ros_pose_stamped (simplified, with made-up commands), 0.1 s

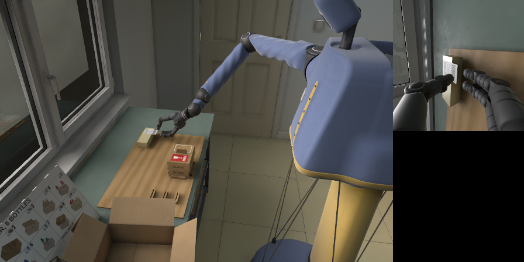R 879 -404 66, 78 0 -62, -62 -1 -78, 20, tips 0 -22 177, 15 20 178, -15 21 178. Base. Camera 396 1185 1060, 14 -84 -52, -99 -17 1
pose: {position: {x: 0.8794, y: -0.4037, z: 0.0665}, orientation: {x: -0.639, y: 0.633, z: -0.309, w: 0.308}}
gripper: {position: 0.0199}
thumb: {thumb_x: 0.0000, thumb_y: -0.0221, thumb_z: 0.1766}
index: {index_x: 0.0152, index_y: 0.0202, index_z: 0.1782}
middle: {middle_x: -0.0152, middle_y: 0.0205, middle_z: 0.1781}
base: {forward: 0.0000, left: 0.0000, turn_left: 0.000}

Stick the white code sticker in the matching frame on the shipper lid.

pose: {position: {x: 0.8843, y: -0.4039, z: 0.0636}, orientation: {x: -0.639, y: 0.633, z: -0.309, w: 0.308}}
gripper: {position: 0.0202}
thumb: {thumb_x: 0.0000, thumb_y: -0.0223, thumb_z: 0.1766}
index: {index_x: 0.0152, index_y: 0.0203, index_z: 0.1785}
middle: {middle_x: -0.0152, middle_y: 0.0202, middle_z: 0.1784}
